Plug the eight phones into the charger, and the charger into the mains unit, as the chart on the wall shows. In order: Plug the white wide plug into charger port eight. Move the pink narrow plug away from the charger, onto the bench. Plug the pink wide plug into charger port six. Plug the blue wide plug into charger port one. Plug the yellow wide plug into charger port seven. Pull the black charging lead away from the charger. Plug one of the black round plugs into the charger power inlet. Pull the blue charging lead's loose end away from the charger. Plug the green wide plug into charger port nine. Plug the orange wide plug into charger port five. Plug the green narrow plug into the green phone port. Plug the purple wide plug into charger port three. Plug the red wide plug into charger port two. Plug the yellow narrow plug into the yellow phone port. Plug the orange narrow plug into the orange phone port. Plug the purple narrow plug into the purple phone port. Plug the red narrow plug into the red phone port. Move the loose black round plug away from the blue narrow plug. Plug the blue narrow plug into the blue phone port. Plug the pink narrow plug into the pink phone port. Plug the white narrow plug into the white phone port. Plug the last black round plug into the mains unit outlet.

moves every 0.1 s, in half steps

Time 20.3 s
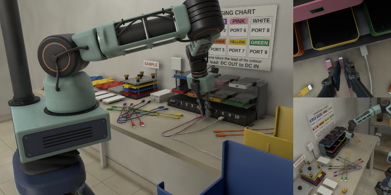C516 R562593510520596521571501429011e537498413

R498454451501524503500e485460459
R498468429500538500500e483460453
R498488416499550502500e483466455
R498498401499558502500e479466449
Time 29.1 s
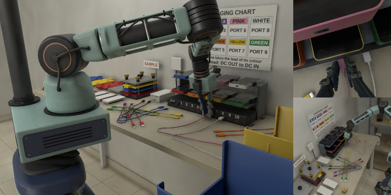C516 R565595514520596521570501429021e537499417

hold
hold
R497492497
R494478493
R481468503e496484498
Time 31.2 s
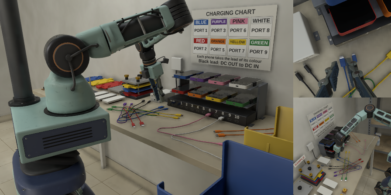C516 R514589552523596517561499421022e525495461

R500500500
hold
R500506500499502502500
R500518500
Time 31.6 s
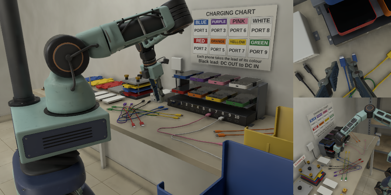C516 R514590552523596517560500420022e525495461

R500528500502502501500
R500530500
R501528498
R500526500
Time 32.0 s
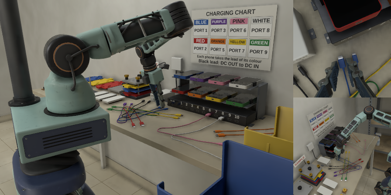C516 R514597552523596517560500420022e525498462

R499518502
hold
R500502500
R500502500500500500478
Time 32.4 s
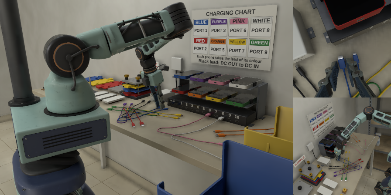C516 R514598552523596517560500420022e525499462

hold
hold
hold
hold
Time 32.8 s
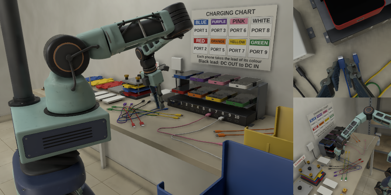C516 R514598552523596517560500420015e525499462

hold
R500498500
R500486500e502498496
R503472497e504492491
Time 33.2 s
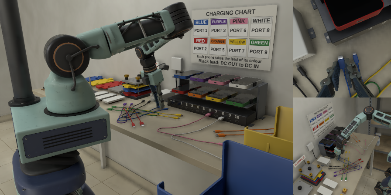C516 R514596552523596517560500420015e525499462

R516460483500496500500
R534456467500492500500
R550472450500488500500
R559494441499486502500e529494425
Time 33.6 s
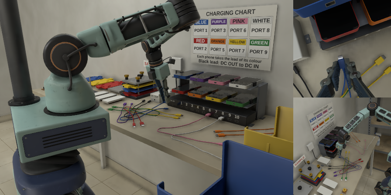C516 R522589544522596519565501424015e529493452

R553516445499486502500e526510435
R541528461500490500500e518512455
R530526482499494497500e509516484
R524520500
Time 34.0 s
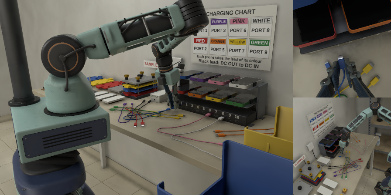C516 R531594537520596520570501429015e533496442

R521512512
R516508514
R509504508
hold
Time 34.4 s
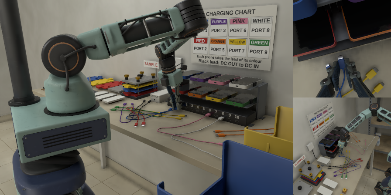C516 R534595539520596520570500429015e533498443

hold
hold
R503498503
R506498507
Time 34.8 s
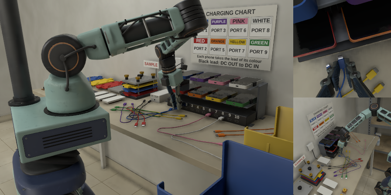C516 R534595540520596520570500429015e533498444

R508498508
R508500508
R508500508
R511500509
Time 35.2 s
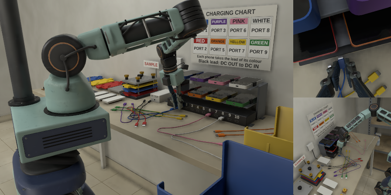C516 R535595541520596520570500429015e533498445

R514500513
R517500516
R517500516
hold
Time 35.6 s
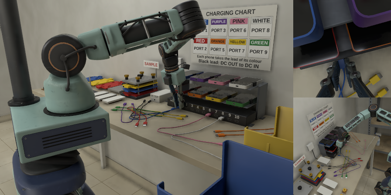C516 R537595542519596519570500429015e532499446

R507500505
R502500501
R499500497
R497500497
